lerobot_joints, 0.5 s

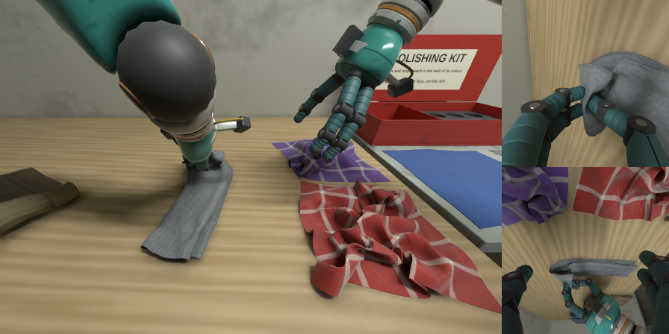R joints 61 49 -39 96 90 -82 -130, 483 -100 945, 0 50 -86, -100 -1 0, 125, tips 0 -72 145, 12 70 147, -12 70 146. L joints 115 29 -129 110 -138 64 -38, 532 100 880, 73 15 -67, -66 -12 -74, 1, tips 0 10 146, 12 -7 148, -12 -7 148. Torso joints 480. Base. Head 0 33. Camera 197 0 1055, 84 0 -54, 0 -100 0
{"right_j1.pos": 61.4, "right_j2.pos": 48.6, "right_j3.pos": -39.4, "right_j4.pos": 96.0, "right_j5.pos": 90.0, "right_j6.pos": -82.2, "right_j7.pos": -129.7, "right_grip.pos": 99, "right_thumb_x.pos": 0.0, "right_thumb_y.pos": -71.9, "right_thumb_z.pos": 145.2, "right_index_x.pos": 11.5, "right_index_y.pos": 70.4, "right_index_z.pos": 146.6, "right_middle_x.pos": -11.5, "right_middle_y.pos": 70.4, "right_middle_z.pos": 146.3, "left_j1.pos": 115.3, "left_j2.pos": 28.5, "left_j3.pos": -129.1, "left_j4.pos": 109.7, "left_j5.pos": -138.3, "left_j6.pos": 63.9, "left_j7.pos": -38.0, "left_grip.pos": 0, "left_thumb_x.pos": 0.0, "left_thumb_y.pos": 10.4, "left_thumb_z.pos": 146.1, "left_index_x.pos": 11.5, "left_index_y.pos": -7.5, "left_index_z.pos": 147.7, "left_middle_x.pos": -11.5, "left_middle_y.pos": -6.8, "left_middle_z.pos": 147.6, "t1.pos": 480.4, "forward.pos": 0.0, "left.pos": 0.0, "turn_left.pos": 0.0, "pan.pos": 0.0, "tilt.pos": 33.0}

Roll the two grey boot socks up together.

{"right_j1.pos": 61.4, "right_j2.pos": 48.6, "right_j3.pos": -39.4, "right_j4.pos": 96.0, "right_j5.pos": 90.0, "right_j6.pos": -82.2, "right_j7.pos": -129.7, "right_grip.pos": 100, "right_thumb_x.pos": 0.0, "right_thumb_y.pos": -72.3, "right_thumb_z.pos": 145.1, "right_index_x.pos": 11.5, "right_index_y.pos": 70.1, "right_index_z.pos": 146.7, "right_middle_x.pos": -11.5, "right_middle_y.pos": 70.7, "right_middle_z.pos": 146.2, "left_j1.pos": 114.5, "left_j2.pos": 28.1, "left_j3.pos": -129.5, "left_j4.pos": 110.3, "left_j5.pos": -140.9, "left_j6.pos": 65.0, "left_j7.pos": -36.6, "left_grip.pos": 0, "left_thumb_x.pos": 0.0, "left_thumb_y.pos": -13.8, "left_thumb_z.pos": 133.0, "left_index_x.pos": 11.5, "left_index_y.pos": 10.9, "left_index_z.pos": 138.6, "left_middle_x.pos": -11.5, "left_middle_y.pos": 11.1, "left_middle_z.pos": 138.7, "t1.pos": 480.5, "forward.pos": 0.0, "left.pos": 0.0, "turn_left.pos": 0.0, "pan.pos": 0.0, "tilt.pos": 33.0}
